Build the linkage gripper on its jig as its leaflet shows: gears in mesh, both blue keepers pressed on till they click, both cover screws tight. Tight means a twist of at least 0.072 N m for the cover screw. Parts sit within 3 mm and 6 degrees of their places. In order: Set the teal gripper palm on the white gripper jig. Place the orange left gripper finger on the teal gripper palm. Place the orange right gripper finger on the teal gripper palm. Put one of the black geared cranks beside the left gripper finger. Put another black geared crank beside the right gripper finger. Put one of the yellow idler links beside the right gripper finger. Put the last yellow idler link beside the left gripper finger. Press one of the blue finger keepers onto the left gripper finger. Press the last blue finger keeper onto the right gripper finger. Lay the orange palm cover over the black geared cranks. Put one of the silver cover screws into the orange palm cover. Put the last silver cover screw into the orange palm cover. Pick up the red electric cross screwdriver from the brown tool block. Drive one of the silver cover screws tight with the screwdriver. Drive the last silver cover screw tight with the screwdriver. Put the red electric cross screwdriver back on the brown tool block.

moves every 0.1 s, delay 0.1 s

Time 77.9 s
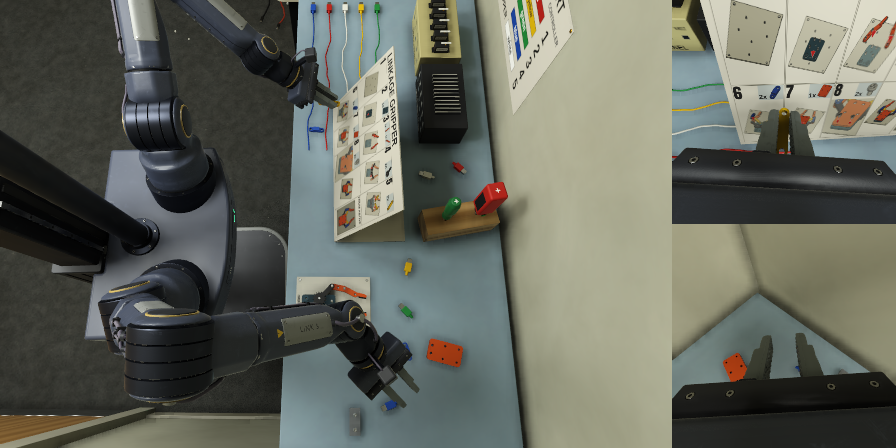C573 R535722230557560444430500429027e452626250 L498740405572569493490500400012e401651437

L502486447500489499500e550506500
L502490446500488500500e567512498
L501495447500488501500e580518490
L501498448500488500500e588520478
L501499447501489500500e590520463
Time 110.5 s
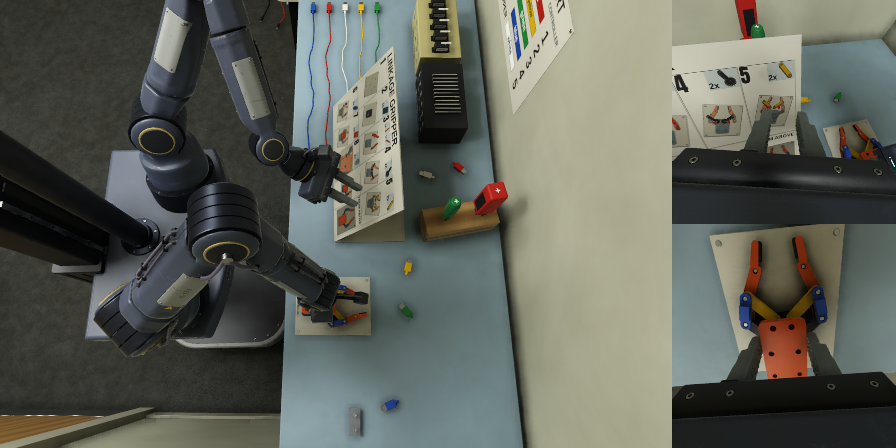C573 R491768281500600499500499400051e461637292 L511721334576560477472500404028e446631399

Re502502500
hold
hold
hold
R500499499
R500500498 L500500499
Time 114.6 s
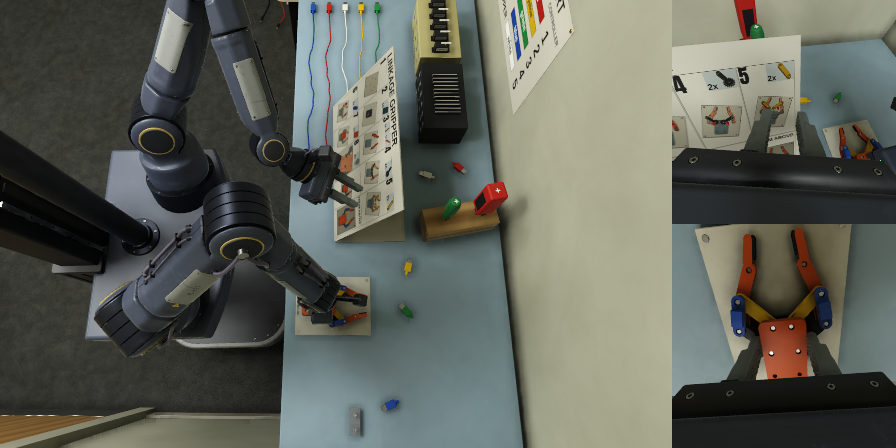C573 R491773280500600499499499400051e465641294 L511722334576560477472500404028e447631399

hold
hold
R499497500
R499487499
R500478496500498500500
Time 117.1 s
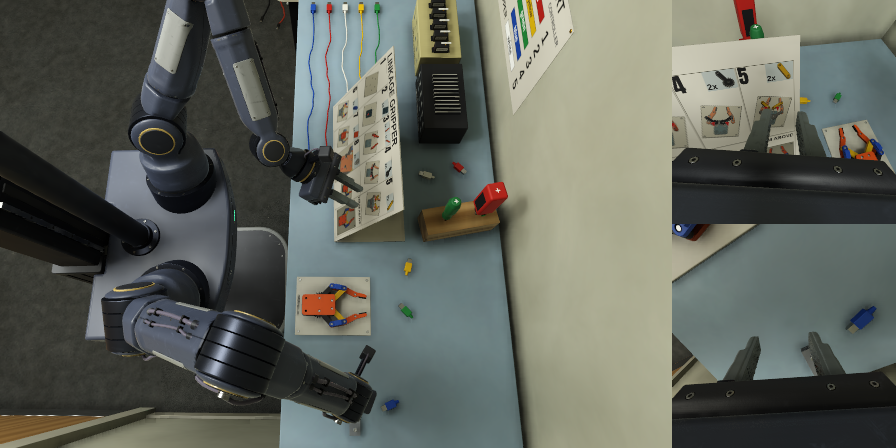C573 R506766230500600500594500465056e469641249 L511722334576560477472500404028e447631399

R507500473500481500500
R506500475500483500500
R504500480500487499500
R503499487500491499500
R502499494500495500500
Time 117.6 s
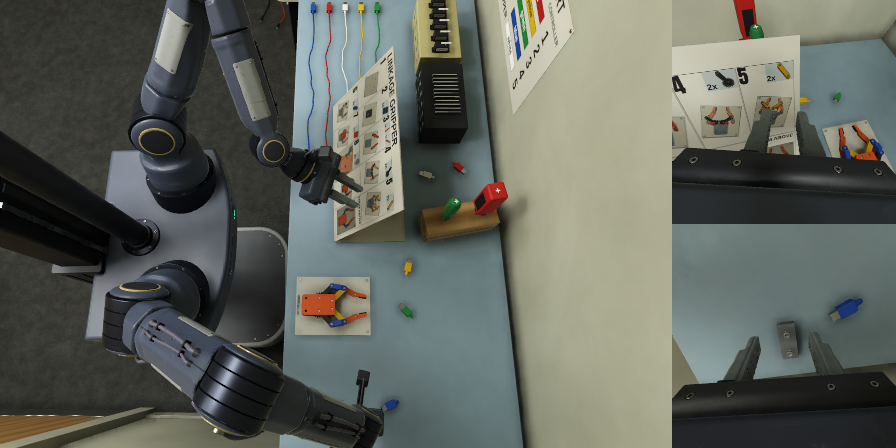C573 R509766217500600500600500495056e468644239 L511722334576560478472500404028e447631399

hold
hold
hold
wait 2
R498499501
hold
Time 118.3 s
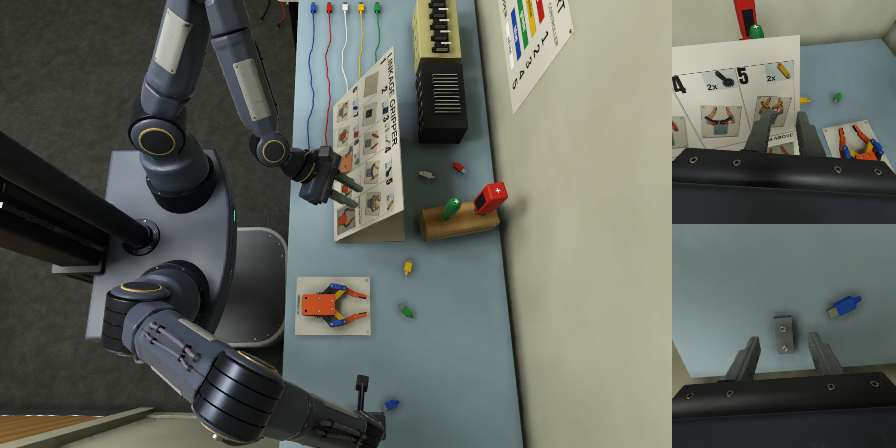C573 R510766215500600500600500499056e468645238 L511722334576560478472500404028e447631399

R499499501
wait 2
R499510501500500499471
R499521501
R499524501
R500518500
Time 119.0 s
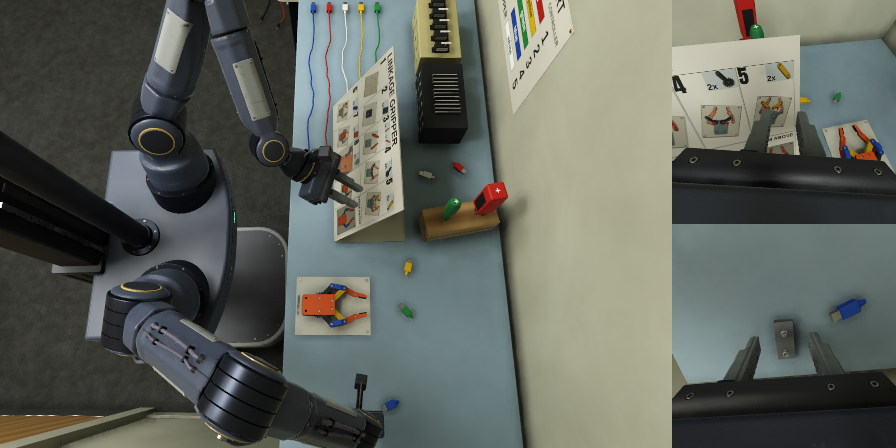C573 R510771215500600500600500499056e470647237 L511722334576560478472500404028e447631399

R499509501
hold
hold
R499499500
hold
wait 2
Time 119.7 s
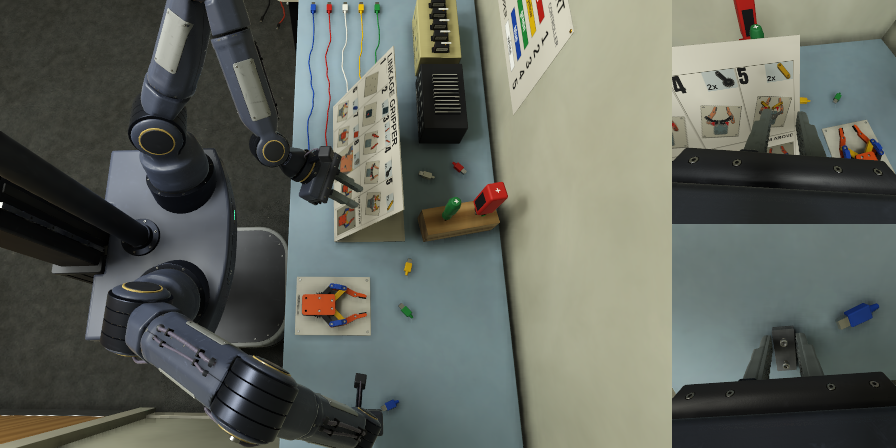C573 R510776215500600500600500499027e472651236 L511722334576560478472500404028e447631399

R499499500500500500473
hold
hold
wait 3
R499499501
hold
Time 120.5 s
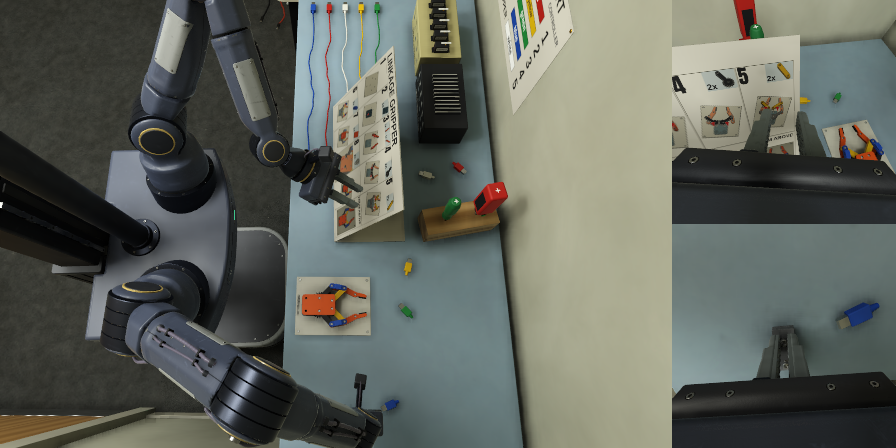C573 R510776215500600500600500499008e472651236 L511722334576560478472500404028e447631399

R499493501
R499482501
R495476510499496500500
R488478526499491500500e487478511
R482485540500488500500e488479515
R479491547500485500500e490481518
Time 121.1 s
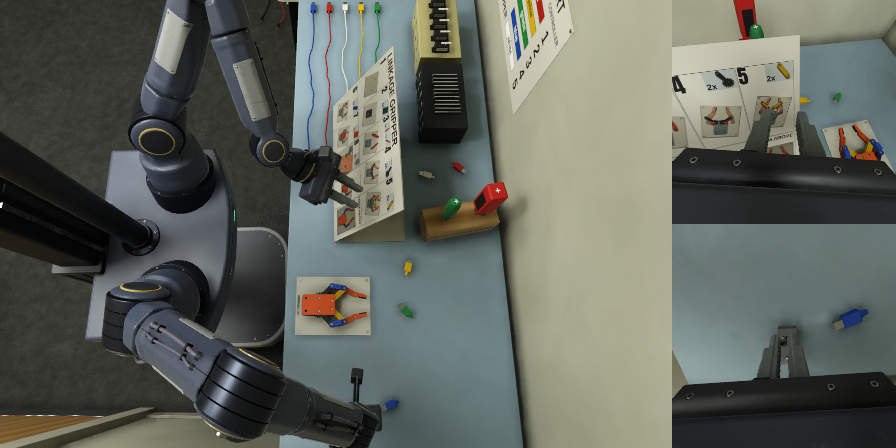C573 R508768220500600499600500505008e468644239 L511722334576560478472500404028e447631399

R478495548500484501500e493485521
R478495550500484501500
R478496549501485500500
R477496549501484500500
R477496549500484500500
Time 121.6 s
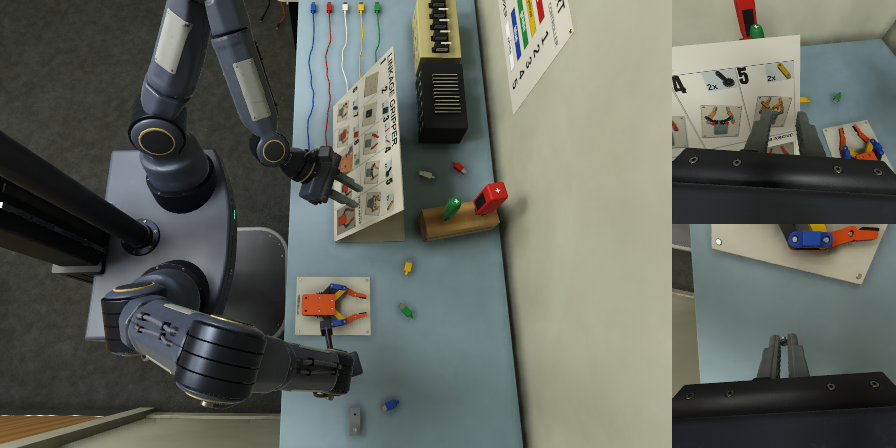C573 R497765244500600500595500532008e464635250 L511722334576560478472500404028e447631399

R477495549500484500500
R477496550500484500500
R478496548500485501500
R478497548500485501500
R480500545501486500500
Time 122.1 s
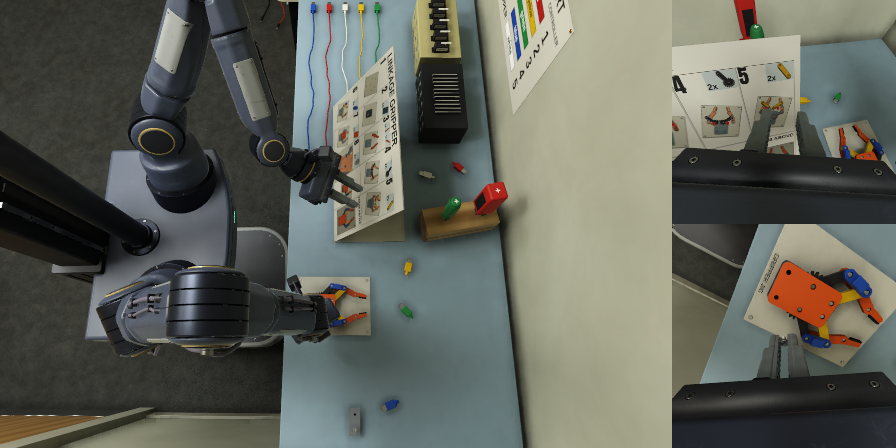C573 R486763270500600499582500557008e460630265 L511722334576560478472500404028e447631399

R484506535501488500500
R490513518
R496513506500498500500
R499507501
hold
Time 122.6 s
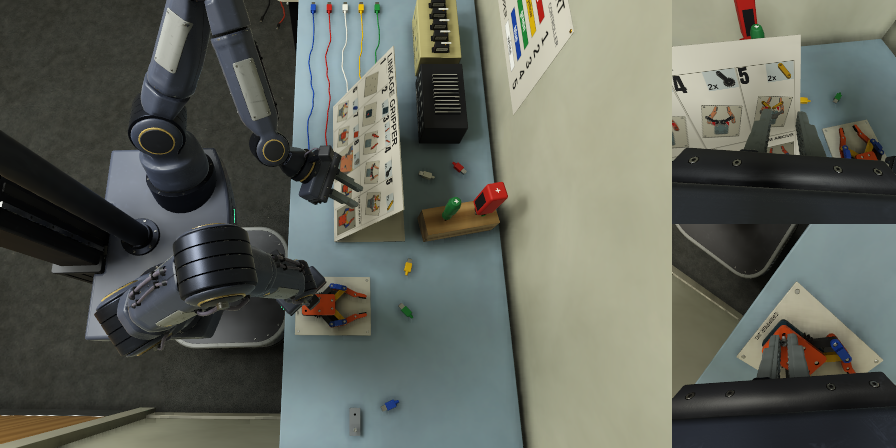C573 R479767284500600500572500570008e461632277 L511722334576560478472500404028e447631399

hold
hold
hold
R499500499
R500500499
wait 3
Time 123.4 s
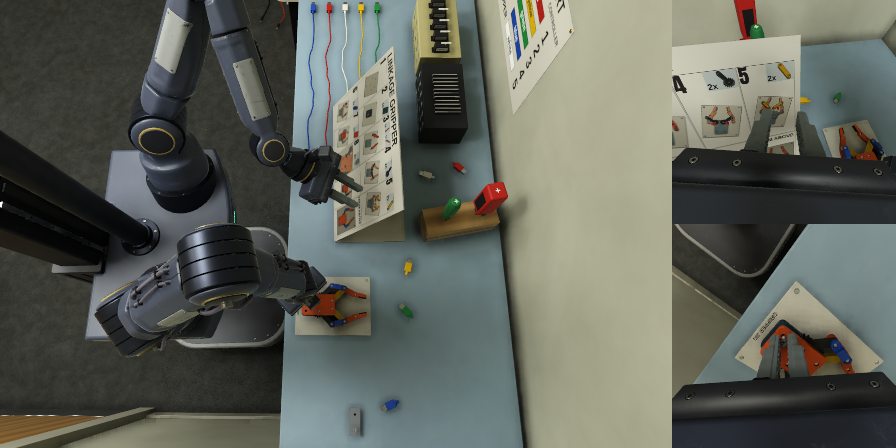C573 R480768284500600500571500570008e462633277 L511722334576560477472500404028e447631399

R499501499
R499502498500500501500
R499503498
R500503499
R499503500
R499503500
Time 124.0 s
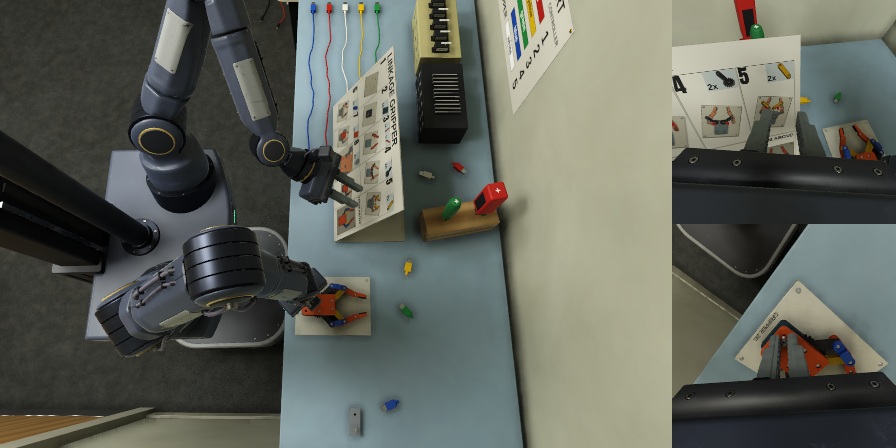C573 R480769284499600500571501570008e463634277 L511722334576560477472500404028e447631399

R499504500
R499505500
hold
hold
hold
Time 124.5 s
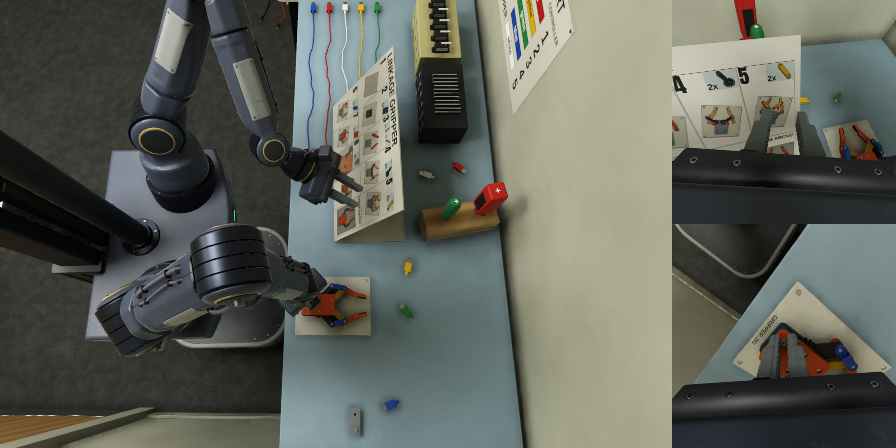C573 R479771284499600500571501570008e465636278 L511722334576560477472500404028e447631399

R499499499500500500526
hold
hold
hold
hold
hold
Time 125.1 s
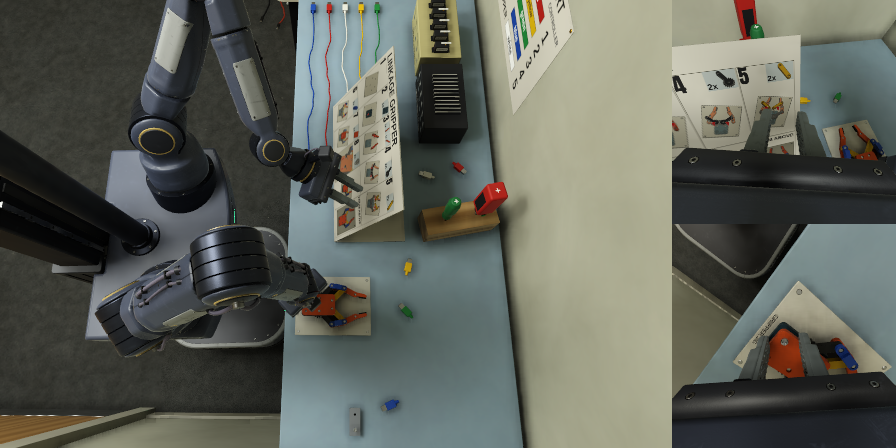C573 R479771284499600500571501570034e465635277 L511722334576560477472500404028e447631399

R500494499
R500483498
R504478488500504500500
R511484470500509500500
R517493456500513500500
R518499450500514500500
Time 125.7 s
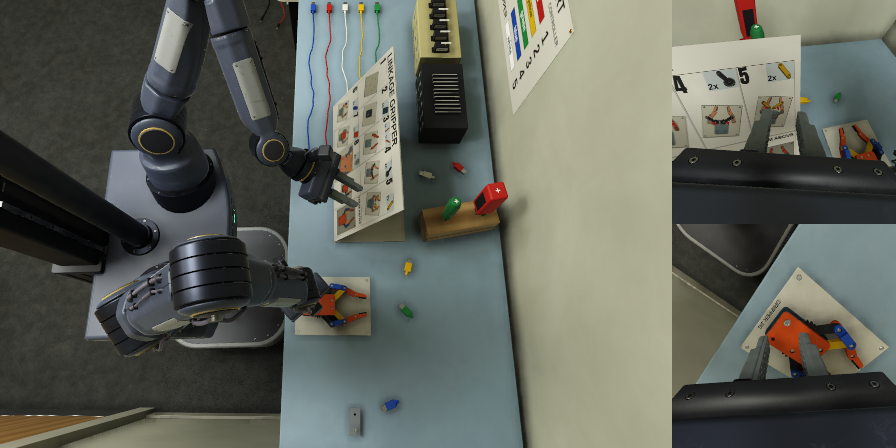C573 R482764278499600500576501566034e460631271 L511721334577560477472500404028e447631399

R519501450500514499500
R519501450500514499500
R519501449500515499500
R519501450500514500500
R519501450499514500500
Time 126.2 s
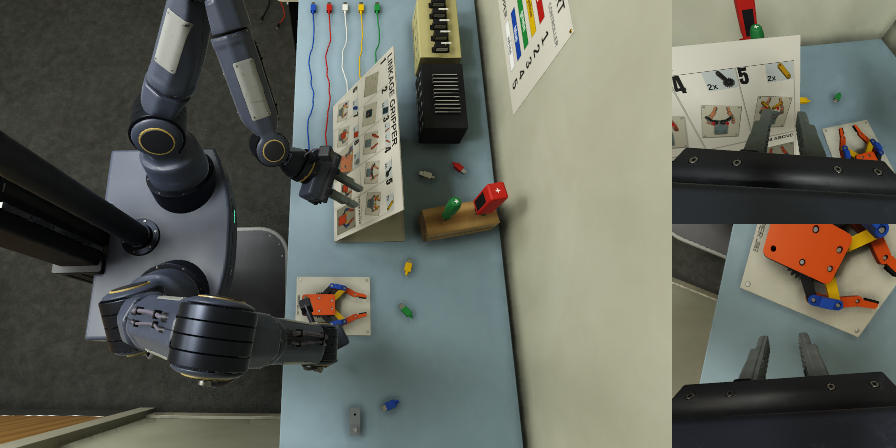C573 R493765249500600501591500541034e463634250 L511722334576560477472500404028e447631399

R519501451499514500500e504512474
R518501450500515499500e504513473
R518501450500515499500e505514476
R519501450499515500500
R518501453499513500500
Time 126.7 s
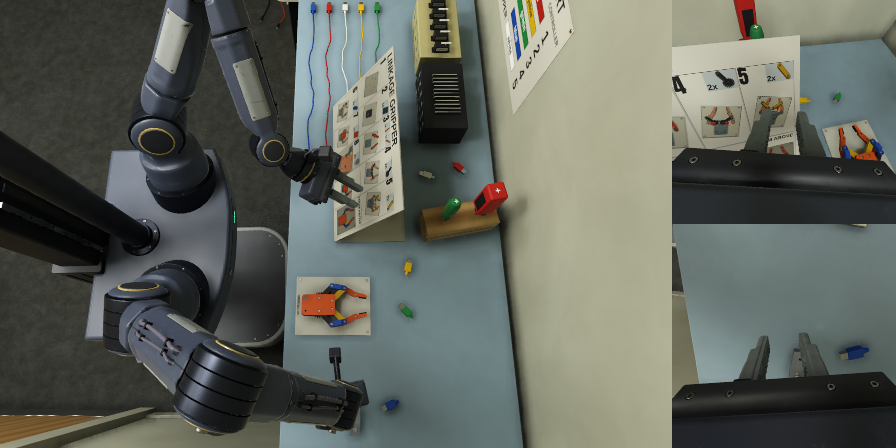C573 R502765226500600501598500519034e464639240 L511721334577560477472500404028e447631399

R515501459500512499500
R511500470500509499500
R506500483500505500500
R502499493
R500499499
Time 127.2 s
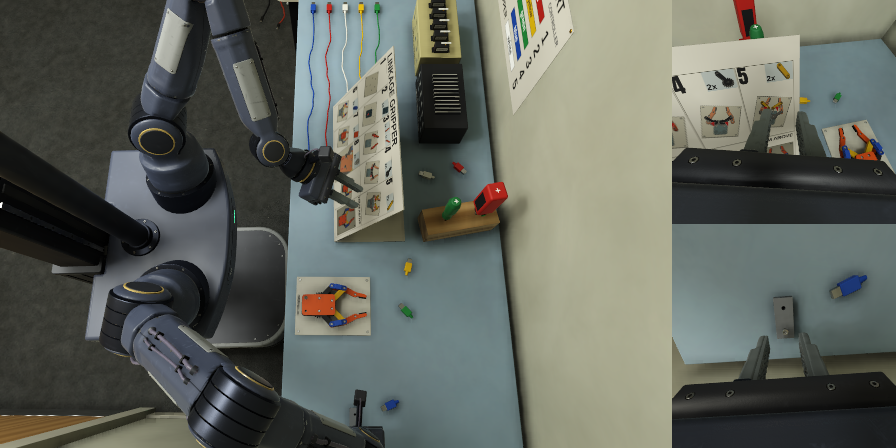C573 R510766208500600501600500501034e467646233 L511722334576560478472500404028e447631399

hold
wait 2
R499499501
R499499502
hold
hold
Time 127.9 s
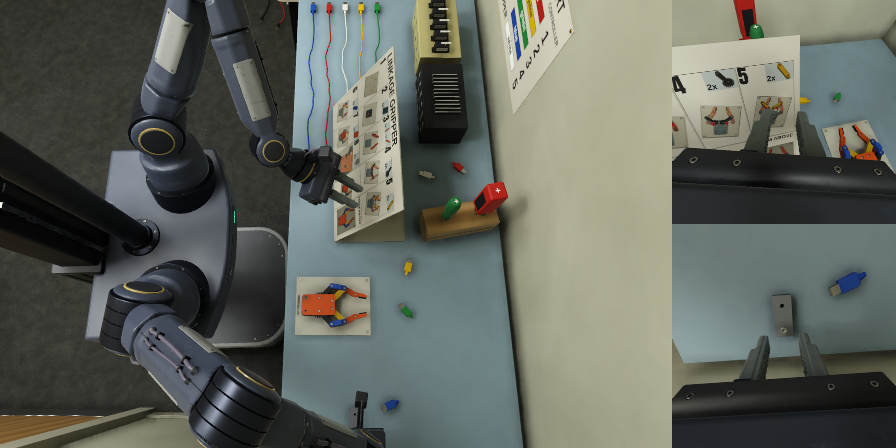C573 R510766208500600500600500501034e467646233 L511722334576560478472500404028e447631399

hold
R499510501499500499493
R499521501
R498524501500501500500
R499517500
R499509500
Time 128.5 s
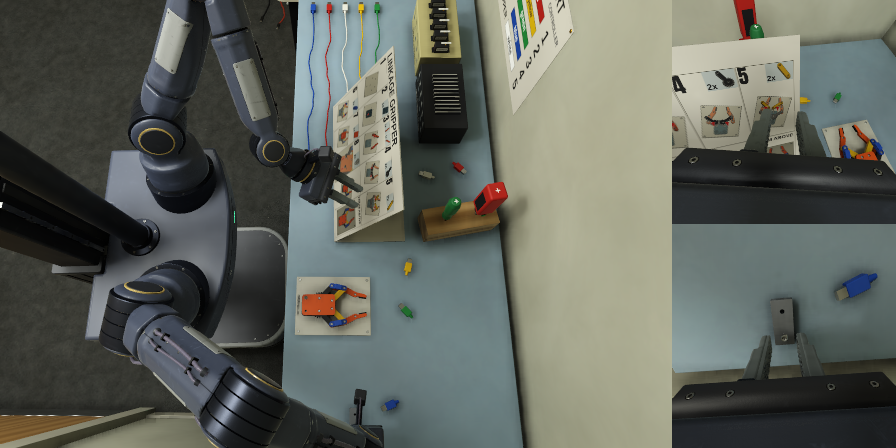C573 R510773208500600500600500500027e470650232 L511722334576560478472500404028e447631399

hold
hold
R499499501
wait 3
R499499500500500500473
hold
hold
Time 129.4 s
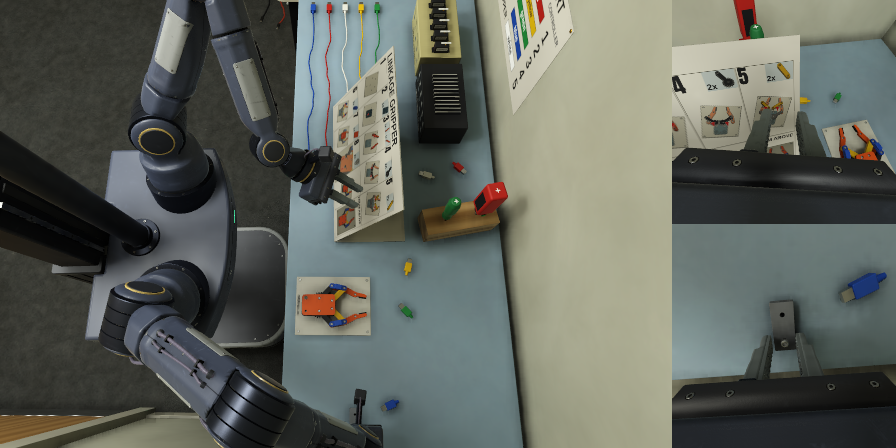C573 R510776208500600500600500500027e471652231 L511722334576560478472500404028e447631399

hold
hold
hold
R499493501
R499482502
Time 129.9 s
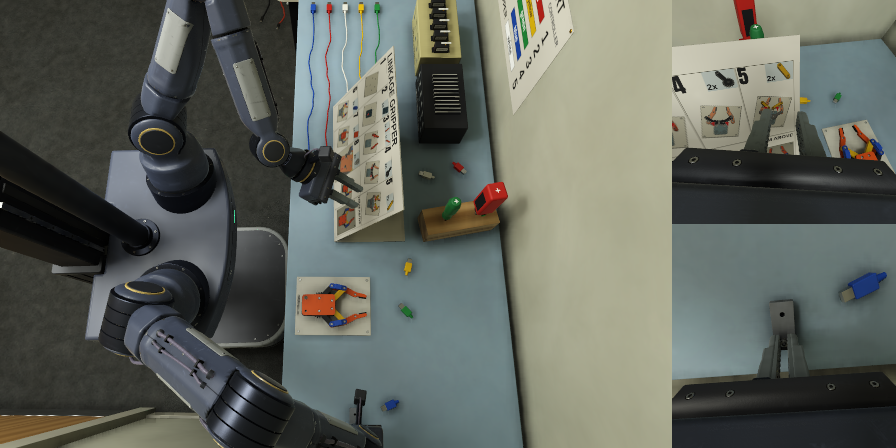C573 R510776208500600500600500500008e471652231 L511722334576560478472500404028e447631399

R495476511500503500500
R488478526500508500500
R482485538500512500500
R479490546500515500500
R478494549500516500500
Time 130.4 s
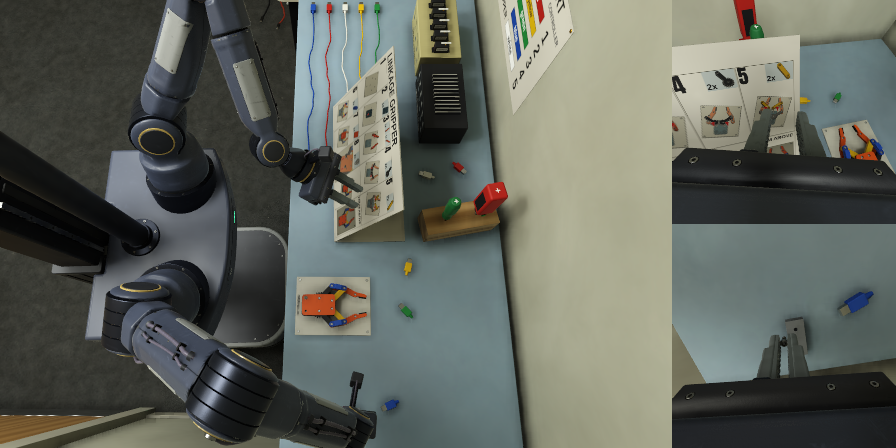C573 R505766219501600500599499487008e467643238 L511722334576560478472500404028e447631399

R477496550500516500500
R477496549500516500500
R477496549501516501500
R478496548501516501500
R478496549500516500500
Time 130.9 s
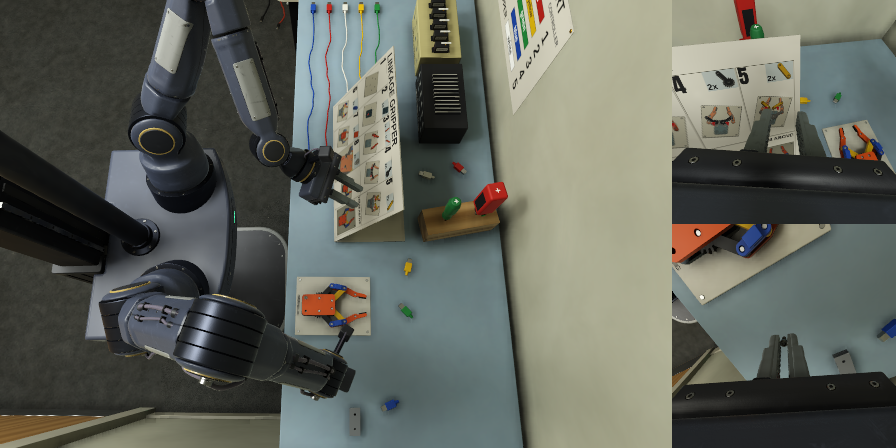C573 R493764244500600500591500459008e464634255 L511722334576560478472500404028e447631399

R478496548500516500500
R478496548500516500500
R478497548501516500500
R478500546501515500500
R483506535500511500500
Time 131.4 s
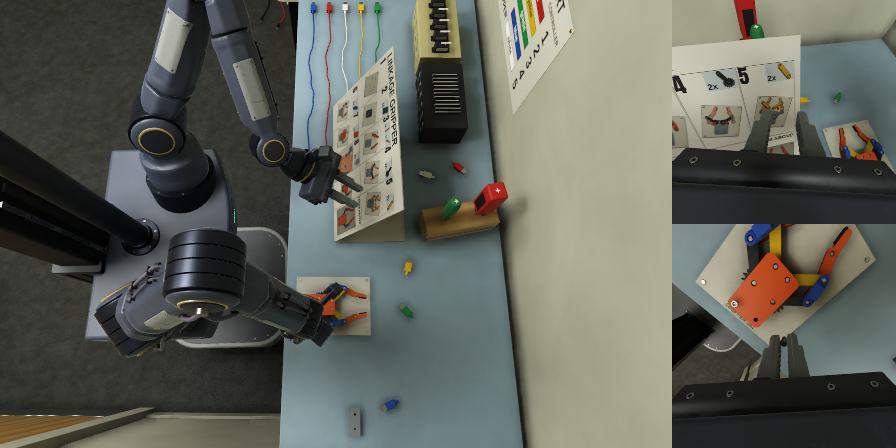C573 R482763269500600500576500435008e459630275 L511722334576560478472500404028e447631399

R490513520500506500500
R496514507
R499508501501501500500
hold
hold
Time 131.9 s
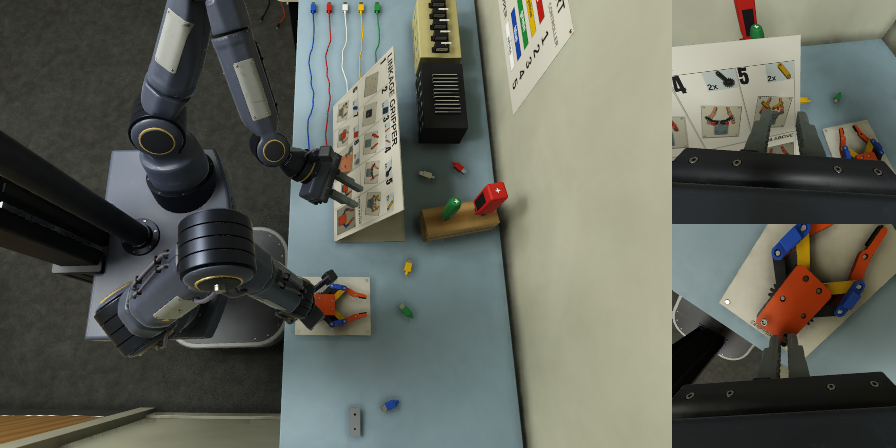C573 R479767276500600500570500429008e461633282 L512722334576560477472500404028e447631399

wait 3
R500499498
hold
hold
R499500500
hold
hold
R500501500500500501500
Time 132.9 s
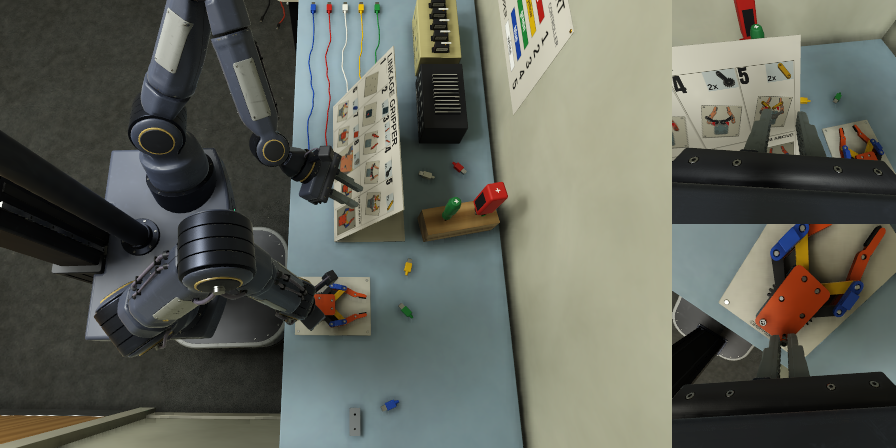C573 R479767276500600500570500429008e461633282 L511722334576560477472500404028e447631399

R501502500
R500503499501500501500
R499503499
R499503500
R499503500
